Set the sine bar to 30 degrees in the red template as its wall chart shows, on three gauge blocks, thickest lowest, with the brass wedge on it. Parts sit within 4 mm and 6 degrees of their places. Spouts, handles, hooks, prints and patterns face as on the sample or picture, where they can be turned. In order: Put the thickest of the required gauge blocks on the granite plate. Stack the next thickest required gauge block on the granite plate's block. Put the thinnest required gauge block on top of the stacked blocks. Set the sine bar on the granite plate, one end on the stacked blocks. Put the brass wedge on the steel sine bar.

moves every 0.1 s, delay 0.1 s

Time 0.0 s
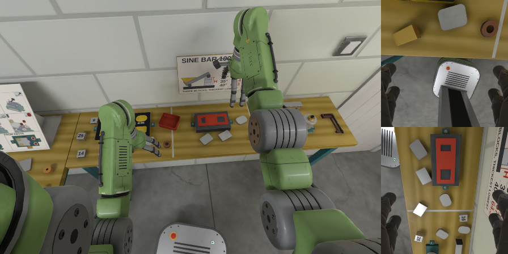C558 R541634378499600501488499599126t518426647i518574647m482574647r482426647e547588302 L451669326502600503599498511126t518574647i518426647m482426647r482574647e454627250

R500499499 L500499499
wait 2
R502499499 L501498499t500499500i500501500m500501500r500499500
R511500501502498498500t500506500i500494500m500494500r500506500e501498502 L501490499t500494500i500506500m500506500r500494500e500503505
R522501504504496496500t500512500i500489500m500489500r500511500e506504499 L500482498t500488500i500512500m500512500r500488500
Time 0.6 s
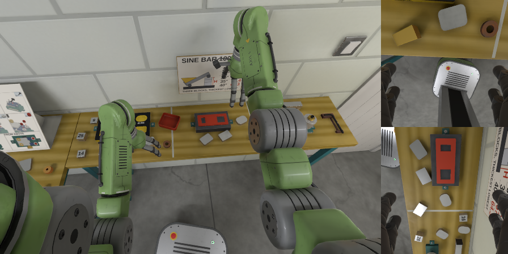C558 R541634378499600501488499599126t518426647i518574647m482574647r482426647e547588302 L451668327502600502599497511126t518574647i518426647m482426647r482574647e454627251

R535503508506494493500t500511500i500489500m500489500r500511500e509508499 L500479499t500489500i500511500m500511500r500489500e500495502
R546503510507492490500t500509499i500490499m500490499r500510499 L501481499t500491500i500511500m500511500r500489500e500494507
R557502511508490486500t500506500i500489500m500489500r500511500 L501489499t500494500i500511500m500511500r500489500e500497505
R564499512508490484500t500505500i500489500m500489500r500511500 Lt500495500i500511500m500511500r500489500
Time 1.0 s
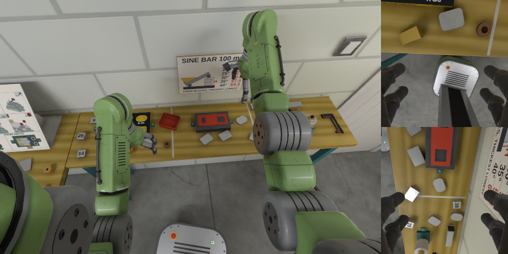C558 R555635382508599508479493598105t518439647i518560647m482560647r482440647e551590301 L451661326502600503599497511105t518560647i518440647m482440647r482560647e454626252

R568498510507490482500t500505500i500488500m500488500r500512500 Lt500495500i500511500m500511500r500489500
R569495508507490481500t500507500i500489500m500489500r500511500 Lt500493500i500511500m500511500r500489500
R568493505506490480500t500508500i500489500m500489500r500511500 Lt500492500i500511500m500511500r500489500
R567490503504490479500t500508500i500488500m500488500r500512500 Lt500492500i500511500m500511500r500489500
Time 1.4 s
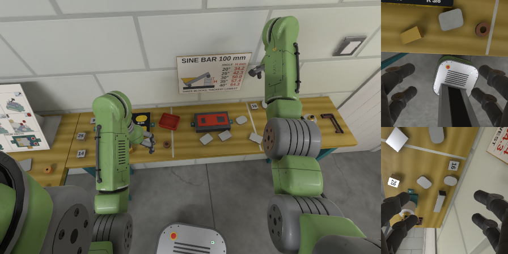C558 R583635388529593521463490592084t518447647i518546647m482546647r482454647e558595299 L451660326502600502599498511084t518553647i518453647m482453647r482547647e454625253

R566487500503490478500t500509500i500488500m500488500r500512500e514509493 Lt500491500i500512500m500512500r500488500
R566484499502491477500t500509500i500490500m500490500r500510500e514508491 Lt500491500i500505500m500505500r500495500
R566481496501491475500t500509500i500495500m500495500r500505500e513509491 Lt500492500i500505500m500505500r500495500
R565478494499490473500t500511500i500497500m500497500r500503500e513511490 Lt500489500
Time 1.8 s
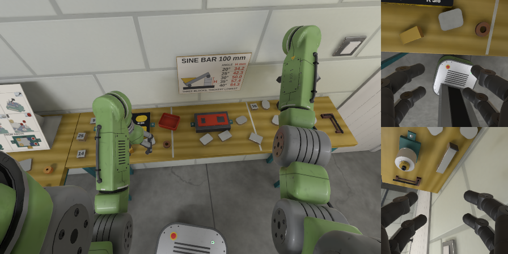C558 R612629389552580531448500586059t518458647i518533647m482533647r482467647e564598296 L451660326502600502599498511060t518542647i518466647m482466647r482534647e454625253

R563475492498490472500t500503500i500494499m500494499r500506499e513511489 Lt500497499i500507499m500507499r500493499
R561471490496490470500t500510498i500482496m500482496r500518496 Lt500490498i500518496m500518496r500482496
R556467489494490468500t500504500i500500499m500500499r500500499 Lt500499500i500501500m500501500r500499500
R551465488492490467500t500507499i500496499m500496499r500504499 Lt500498501i500495501m500495501r500505501
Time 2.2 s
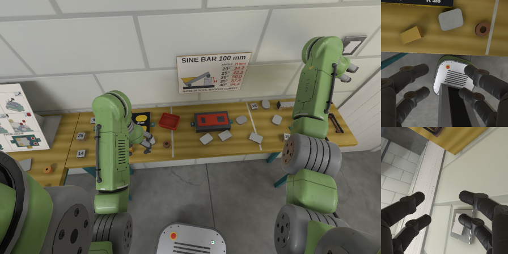C558 R640618387574556538441525577041t518467646i518525646m482525646r482475646e570602292 L451660327502600502599498511043t518533646i518474646m482474646r482526646e454625253

R542464489490490467500t500500501i500509502m500509502r500491502 Lt500501501
R534465491489490467500
R524466494488490468500
R516469496487490468500t500499500
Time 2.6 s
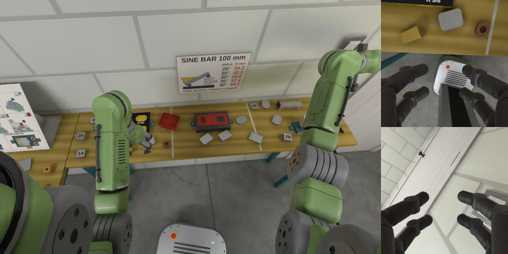C558 R659603384586523545451561562040t518471647i518527646m482527646r482473646e574607287 L451660327502600502599498511046t518531647i518470647m482470647r482530647e454625253

R508470499486490468500
R500474503485490469500
R492477506485490469500
R485482509484490469500
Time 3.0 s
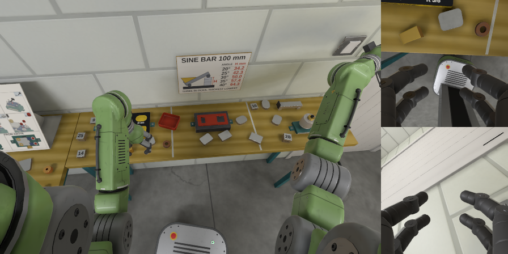C558 R664590384583495556478588541043t518470647i518529647m482529647r482471647e576610283 L451660327502600502599498511046t518531647i518469647m482469647r482531647e454625253

R479487511484489470500
R473491513483488471500
R468496515483488471500
R463501516484487471500
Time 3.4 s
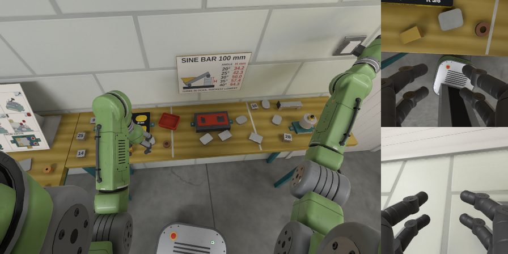C558 R655584390566477571515597518043t518470647i518530647m482530647r482470647e576613279 L451660327502600502599498511046t518531647i518469647m482469647r482531647e454625253

R458508516483486472500
R454513516483486472500
R451518515483485472500
R449524514483484473500
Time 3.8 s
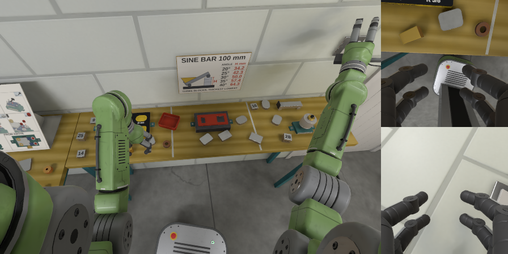C558 R638587397541474588552585501043t518470647i518530647m482530647r482470647e574613276 L451660327502600502599498511046t518531647i518469647m482469647r482531647e454625253

R447529511483484474500
R445534508483483474500
R445537504483482474500
R446541499484482475500
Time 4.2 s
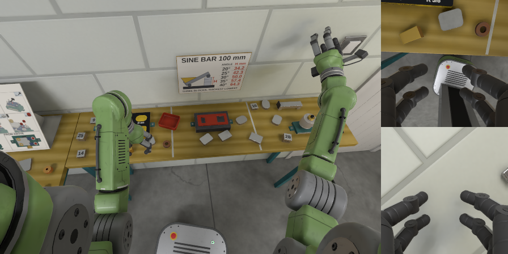C558 R615599403512487598581558498043t518470647i518530647m482530647r482470647e571613273 L451660327502600502599498511046t518531647i518469647m482469647r482531647e454625253

R448543495484482477500
R450545491484482477500
R453546486484482478500
R455549481484481479500
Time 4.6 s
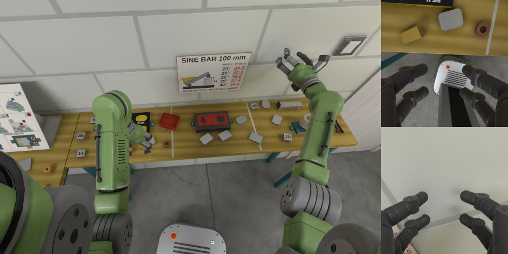C558 R593618401486511598596527511043t518470647i518530647m482530647r482470647e568614270 L451660327502600502599498511046t518531647i518469647m482469647r482531647e454625253

R460548476484481479500
R463547473485481480500
R469542473486483482500
R477535475488486486500
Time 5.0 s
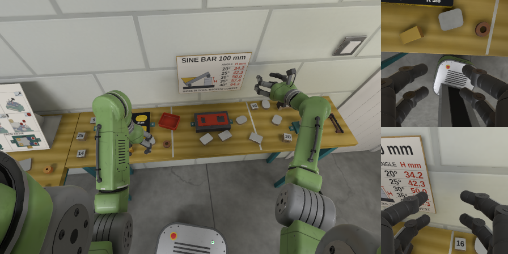C558 R575640391469539587594501533043t518470647i518530647m482530647r482470647e564615266 L451660327502600502599498511046t518531647i518469647m482469647r482531647e454625253

R484524480491490490500
R490517485493493493500
R495508492496496496500
hold
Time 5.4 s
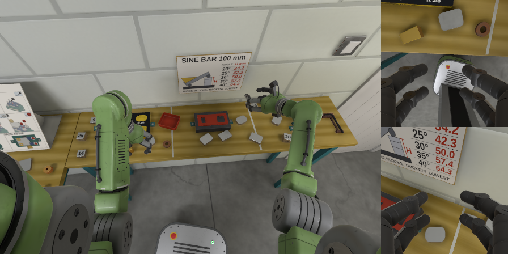C558 R568652383464556575587492548043t518470647i518530647m482530647r482470647e562616264 L451660327502600502599498511046t518531647i518469647m482469647r482531647e454625253

R499499499
hold
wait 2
R500498499 L500499498
R500498498
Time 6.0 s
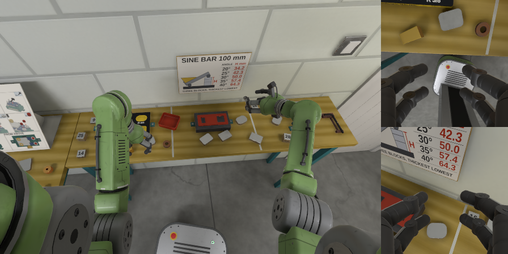C558 R567653382464557574587491549043t518470647i518530647m482530647r482470647e562615264 L451660327502600502599498511046t518531647i518469647m482469647r482531647e454625253

L500499498
hold
hold
hold
B499496500
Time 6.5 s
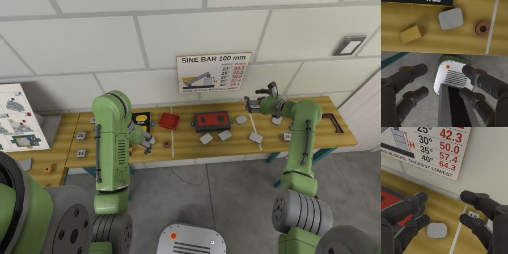C558 R567653382464557574587491549043t518470647i518530647m482530647r482470647e562615263 L451659326502600502599498511046t518531647i518469647m482469647r482531647e454625253

B494485500
B489471500
B486462500
B487464500
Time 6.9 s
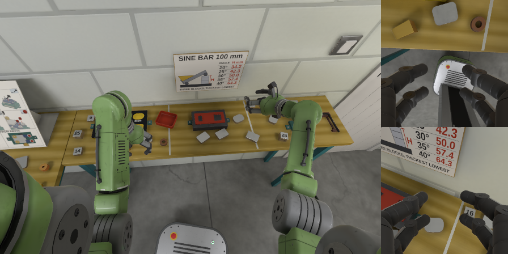C558 R569653381464558573587491549043t518470647i518530647m482530647r482470647e564615262 L453660325503600502599497511046t518531647i518469647m482469647r482531647e455624252

R505499497 B491474499
hold
hold
hold
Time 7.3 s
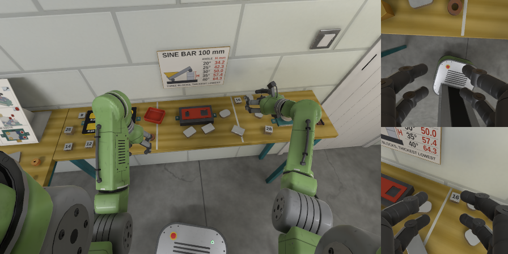C558 R565653383463557574587492549043t518470647i518530647m482530647r482470647e557616266 L449658328501600503599499511046t518531647i518469647m482469647r482531647e449625256

L492503503
hold
R508499494501500501500
hold
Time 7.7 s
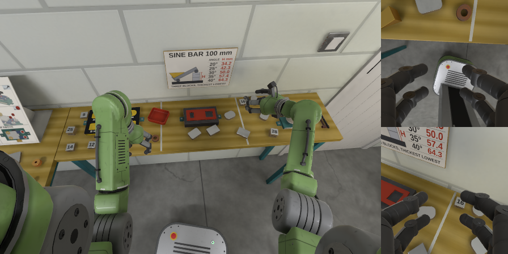C558 R568652381464558573587491549043t518470647i518530647m482530647r482470647e565615262 L452660326503600502599497511046t518531647i518469647m482469647r482531647e456625252

hold
hold
hold
hold
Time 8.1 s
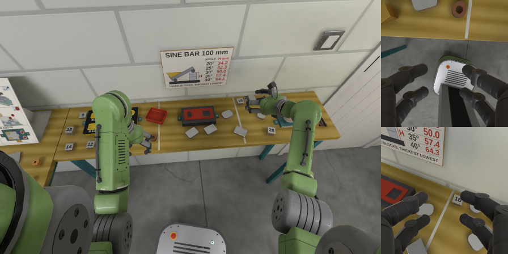C558 R567653382464557574587491549043t518470647i518530647m482530647r482470647e561616264 L451659327502600503599498511046t518531647i518469647m482469647r482531647e453625254

R498502499e500503500 L498503499e500503500
R501509497e500511500 L501509498e500511500
R502518497e500519500 L502518497e500519500
R501524498e500523501 L501524498e500524500
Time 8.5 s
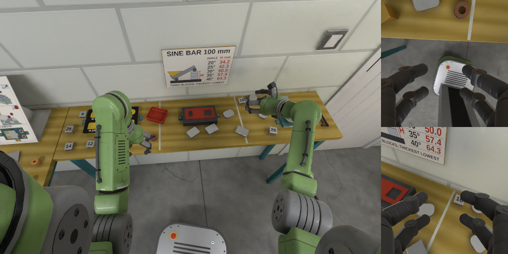C558 R567653382464557574587491549043t518470647i518530647m482530647r482470647e563615263 L451660326502600503599497511046t518531647i518469647m482469647r482531647e454624253

R500525500e500524501 L500526499e500525500
R499523500e500523501 L499523500e500523501
R499517500e500520501 L499517500e500519501
R499508499e500513500 L499508499
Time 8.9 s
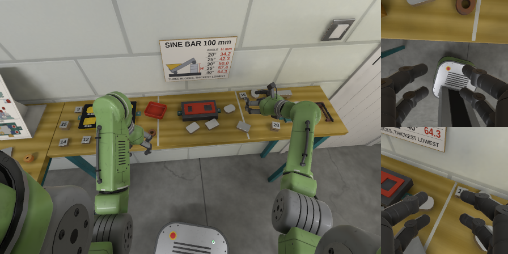C558 R567654382464557574587491549043t518470647i518530647m482530647r482470647e562615263 L451660326502600502599498511046t518531647i518469647m482469647r482531647e454624253

Re500504500
R500499498
hold
hold
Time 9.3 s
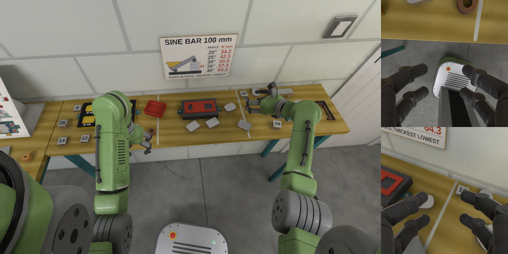C558 R567653382464557574587491549043t518470647i518530647m482530647r482470647e562616263 L451660326502600503599498511046t518531647i518469647m482469647r482531647e454625253

L492501506501499504500
L482501513503497508500e500500509
Re500500500 L472500520505496512500e499496510
L463498526506494516500
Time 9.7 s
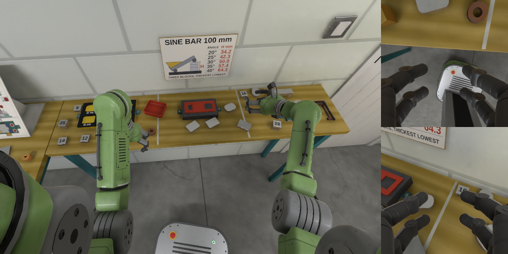C558 R567653382464557574587491549043t518470647i518530647m482530647r482470647e562616263 L446660330495600505599505514046t518531647i518469647m482469647r482531647e454625255

Re500501500 L454495533509492519500e499500518
L449492537511491521500
L446487539513491522500
L446483538514491523500
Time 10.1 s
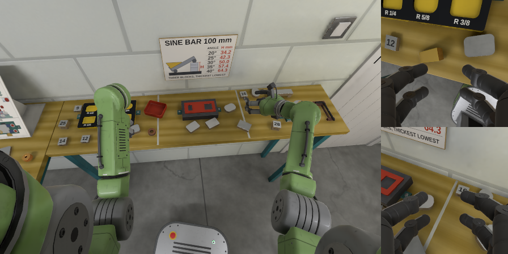C558 R567654382464557574587491549043t518470647i518530647m482530647r482470647e562617263 L426659345467593514592529527046t518531647i518469647m482469647r482531647e453625262

L448478537515491522500
L449474535516492522500
L449468529518493523500
L450463522521494523500
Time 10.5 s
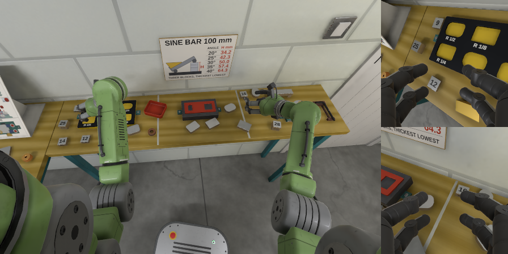C558 R567654382464557574587491549043t518470647i518530647m482530647r482470647e562617263 L403649360438574525575547546046t518531647i518469647m482469647r482531647e451628271

L452456518524495523500
L456452516525497524500
L461447514525500524500
L466444514526503524500
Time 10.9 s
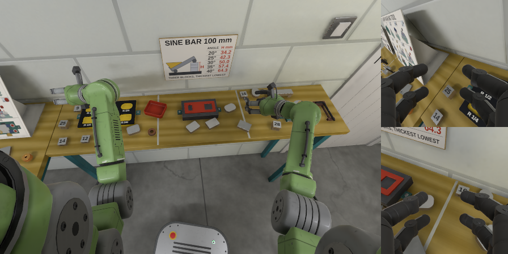C558 R567654382464557574587491549043t518470647i518530647m482530647r482470647e562617263 L383630369417539539555551566046t518531647i518469647m482469647r482531647e450631273

L473442514527507523500
L480443513526511523500
L489447513523516522500
L497454514520521520500
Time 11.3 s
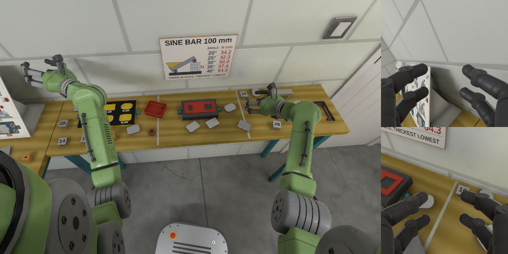C558 R567654382464557574587491549043t518470647i518530647m482530647r482470647e562617263 L372605376417494555549541577046t518531647i518469647m482469647r482531647e447634272

L505468516514527517500
L511484515508530513500
L511499509502525508500
L507506503499518503500
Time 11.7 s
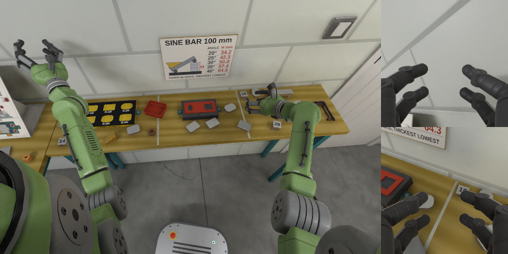C558 R567654382464557574587491549043t518470647i518530647m482530647r482470647e562617263 L375594384446469578567540562046t518531647i518469647m482469647r482531647e444635269

L506510501496514501500
L506512501495513500500
L505517501493514499500
L502534499487516495500
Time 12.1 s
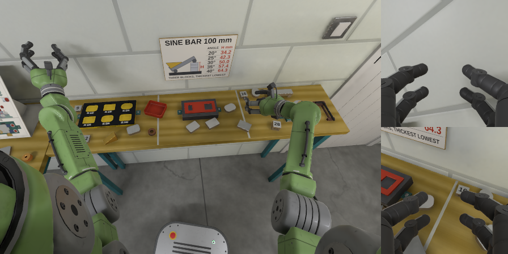C558 R567654382464557574587491549043t518470647i518530647m482530647r482470647e562617263 L378599385464473589578544545046t518531647i518469647m482469647r482531647e444620266

L499553495480518490500e490483499
Re500500501 L491563492476516486500e486498504
L481565491474511484500e480501510
Re500498501 L475560487474507484500e477500512
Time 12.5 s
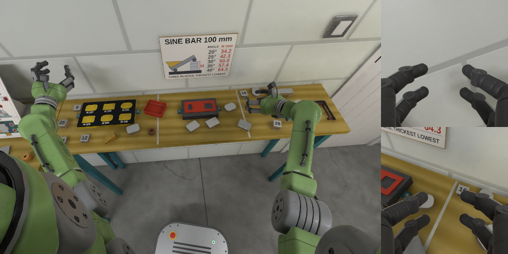C558 R567652382464557574587491549043t518470647i518530647m482530647r482470647e562616263 L376621384484504599591539513046t518531647i518469647m482469647r482531647e440612265

L473560481474503484500e476497511
L473556474475500483500
L475550470476499484500
Re500499501 L478543469478498485500e478493507
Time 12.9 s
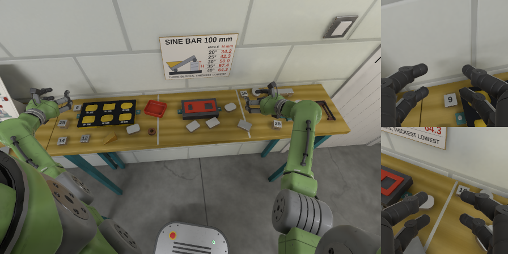C558 R567653382464557574587491549043t518470647i518530647m482530647r482470647e563615263 L366647375494541591598518499046t518531647i518469647m482469647r482531647e430610269

Re500498501 L481533472481497488500e482500506
L487524477486497491500
R501499499 L492515484491497494500
L496507492495498497500
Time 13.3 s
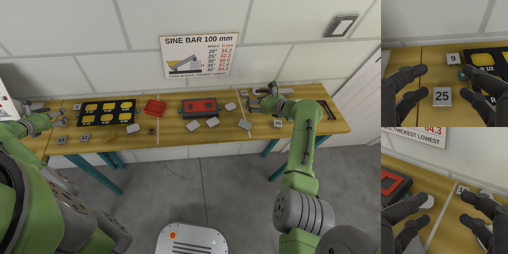C558 R567651382464557574587491549043t518470647i518530647m482530647r482470647e563614263 L359660364499562579600501500046t518531647i518469647m482469647r482531647e422608272

L499501497
hold
hold
hold
hold
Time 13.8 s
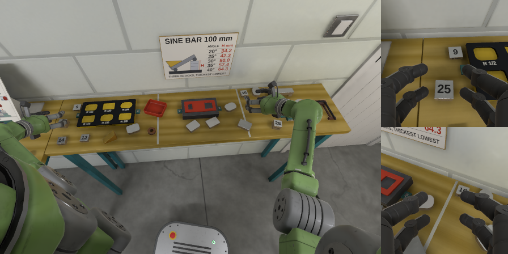C558 R567652382464557574587491549043t518470647i518530647m482530647r482470647e563614263 L358661363499564577600500501046t518531647i518469647m482469647r482531647e421607272

L502498500
L503498500
hold
hold
hold
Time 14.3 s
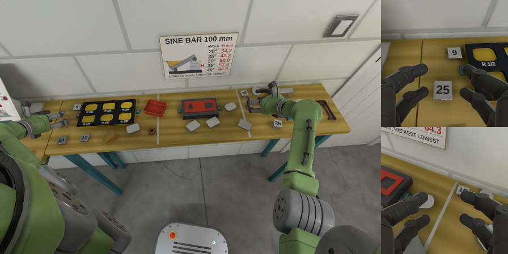C558 R567652382464557574587491549043t518470647i518530647m482530647r482470647e563614263 L358661363499564577600500501046t518531647i518469647m482469647r482531647e421607272

L500506501
L500514503500501501500
L500518504
L500517504
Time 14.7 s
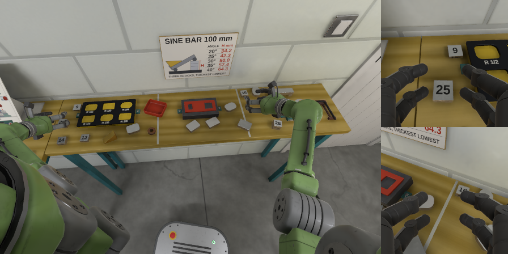C558 R567652382464557574587491549043t518470647i518530647m482530647r482470647e562614263 L358665364500564577600500500046t518531647i518469647m482469647r482531647e420608273

L500514503
L500509502
L500504500
L501501499
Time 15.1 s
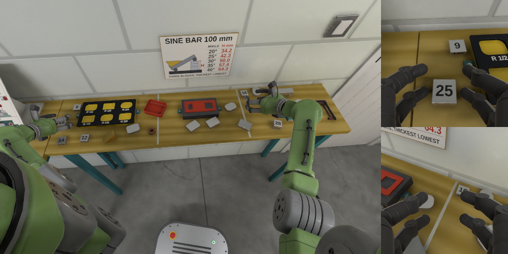C558 R567652382464557574587491549043t518470647i518530647m482530647r482470647e563614263 L358671366500564577600500500046t518531647i518469647m482469647r482531647e419610274

hold
hold
Lm500509500r500491500
Lm500511499r500489499
Lm500514497r500486497
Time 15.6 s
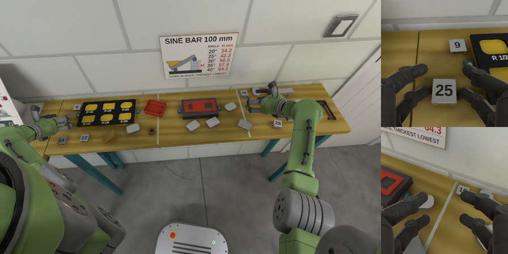C558 R567652382464557574587491549043t518470647i518530647m482530647r482470647e563614263 L358671366500564577600500500046t518531647i518469647m482473647r482527647e419610275

Lm500513496r500487496
Lm500513496r500487496
Lm500513496r500487496
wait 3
L501489499
L502478501
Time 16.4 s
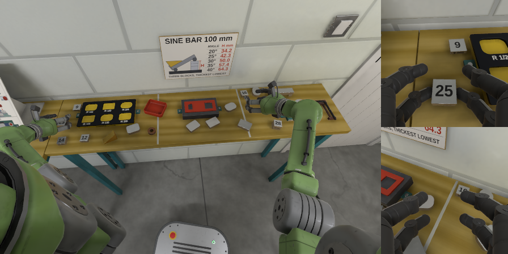C558 R567652382464557574587491549043t518470647i518530647m482530647r482470647e563614263 L358671366500564577600500500046t518531647i518469647m482478646r482522646e419610275

L509467508
L520465515
L532473525500500500500
L540486532500499500500
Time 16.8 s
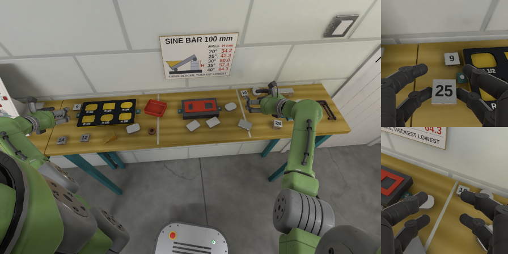C558 R567652382464557574587491549043t518470647i518530647m482530647r482470647e563614263 L362660369499564577600500500046t518531647i518469647m482478646r482522646e423607274

L546494533
L549495529500499500500
L551494524
L554494521
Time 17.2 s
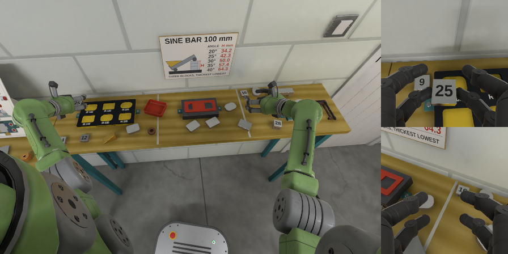C558 R567652382464557574587491549043t518470647i518530647m482530647r482470647e563614263 L380657383498565576600501502046t518531647i518469647m482478646r482522646e431606277

L555495517
L555495514501499500500
L556496512
L557496511
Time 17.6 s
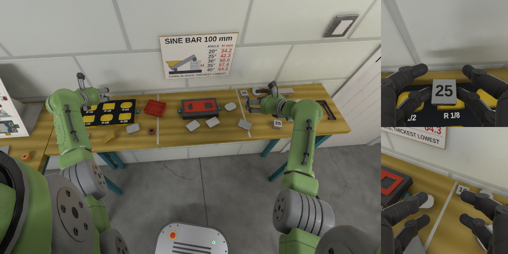C558 R567652381464557574587491549043t518470647i518530647m482530647r482470647e562614263 L402655392497564576600501503046t518531647i518469647m482478646r482522646e440606276

L556496510
L556495509500500500500
L557496507
L557496506500499499500
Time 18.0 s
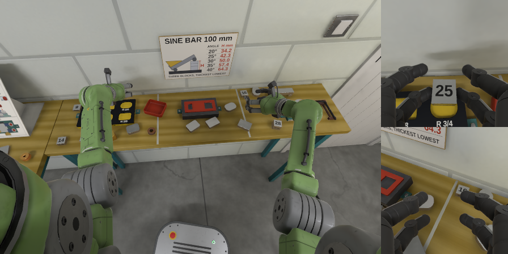C558 R567652381464557574587491549043t518470647i518530647m482530647r482470647e562614263 L426654397496564576600501504046t518531647i518469647m482478646r482522646e448605274

L557495505
L557496504
L557496503
L557496503500500500500
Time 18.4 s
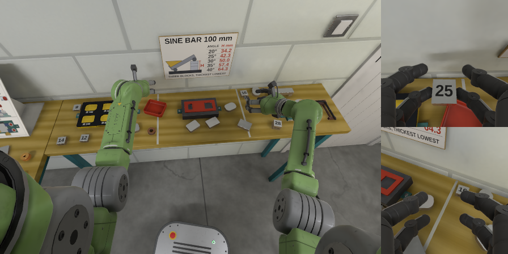C558 R567652381464557574587491549043t518470647i518530647m482530647r482470647e562614263 L450653400496564576600501505046t518531647i518469647m482478646r482522646e454605275

L557495502
L557496499
L558495497500499499500
L557496494
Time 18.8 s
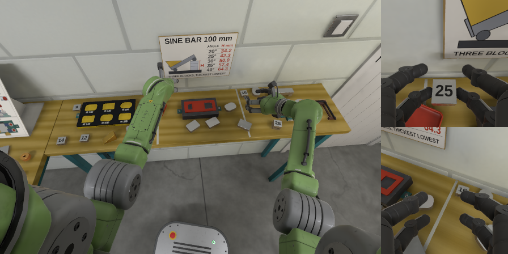C558 R567652381464557574587491549043t518470647i518530647m482530647r482470647e562614263 L475651401495564576600501505046t518531647i518469647m482478646r482522646e461604278

L556495491
L555496487500500500500
L554496481500499500500
L551498477
